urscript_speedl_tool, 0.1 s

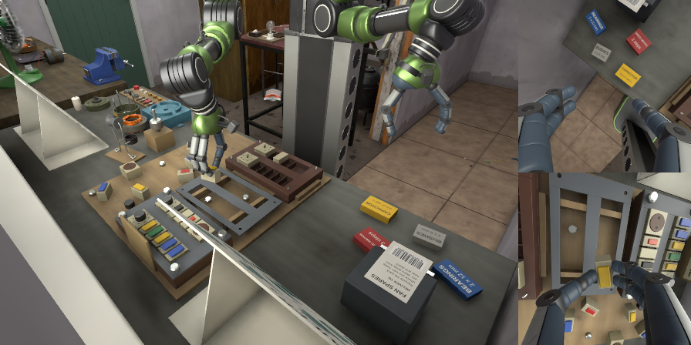R -131 443 636, -5 97 -24, -49 -23 -84, 18, tips 0 -18 145, 12 17 146, -12 17 146. L 336 342 629, 12 95 -29, -96 19 20, 80, tips 0 49 146, 12 -48 147, -12 -48 147. Base. Camera 558, -2 59 81, 100 3 0

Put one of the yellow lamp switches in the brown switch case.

speedl(in_tool([0.028, -0.144, -0.001, 0.54, -0.42, 1.26]), a=5) # right
rq_move(249) # right
set_thumb([0.000, 0.000, 0.000]) # right
set_index([0.000, 0.000, 0.000]) # right
set_middle([0.000, 0.000, 0.000]) # right
speedl(in_tool([-0.003, -0.001, -0.002, 0.00, 0.00, 0.00]), a=5) # left
rq_move(94) # left
set_thumb([0.000, 0.000, 0.000]) # left
set_index([0.000, 0.000, 0.000]) # left
set_middle([0.000, 0.000, 0.000]) # left
set_base([0.000, 0.000, 0.00])
